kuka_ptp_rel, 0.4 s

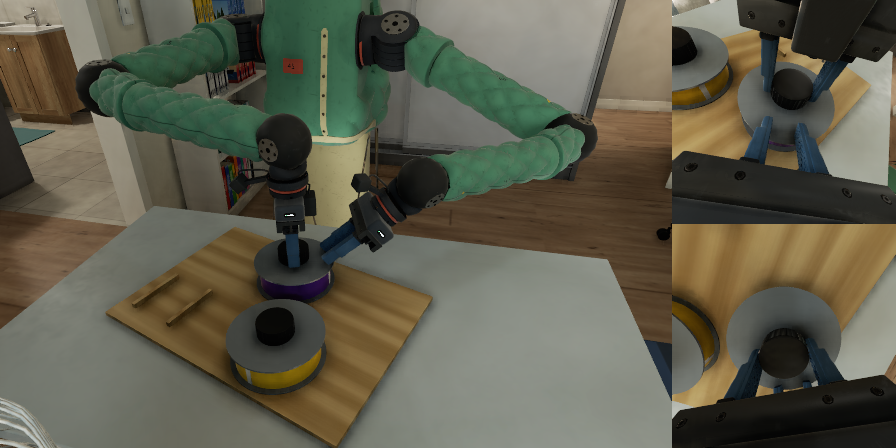R joints 87 11 -91 83 -92 88 -38, 779 163 78, 0 0 -100, -94 -35 0, 54. L joints 53 59 -57 108 101 -50 -36, 758 224 71, 27 -75 -60, -94 -34 0, 30. Torso joints 569. Camera 1398 407 534, -83 -22 -52, -24 97 -2

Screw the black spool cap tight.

R: PTP_REL {A1 -0.46, A2 -0.05, A3 0.52, A4 -0.15, A5 -0.40, A6 0.31, A7 45.76}
R: GRIP(44.8)
L: PTP_REL {A1 -0.05, A2 0.00, A3 -0.01, A4 -0.01, A5 -0.01, A6 0.04, A7 -0.05}
